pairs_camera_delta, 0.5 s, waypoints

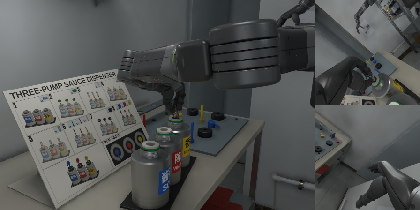R 623 -341 1403, 0 96 27, -83 -16 54, 96, tips 15 -12 123, 21 106 124, 4 106 125, -13 107 122, -28 104 102. L 51 5 845, 15 75 65, -59 59 -54, 8, tips 16 -33 124, 23 -52 124, 6 -60 125, -10 -43 56, -22 -42 51. Base. Camera 421, 0 -96 -27

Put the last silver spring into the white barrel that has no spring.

R: position x=-1 y=+0 z=+0 thumb thumb_x=+0 thumb_y=+0 thumb_z=+0 | L: position x=-3 y=+4 z=-1 rotation rx=-4.4 ry=-0.9 rz=+4.2 grip=-8 thumb thumb_x=-1 thumb_y=-9 thumb_z=-3 index index_x=+0 index_y=+0 index_z=+0 middle middle_x=+0 middle_y=+8 middle_z=-3 ring ring_x=+0 ring_y=+0 ring_z=+0 little little_x=+0 little_y=+0 little_z=+0 | base forward=+0 left=+0 turn_left=+0.0
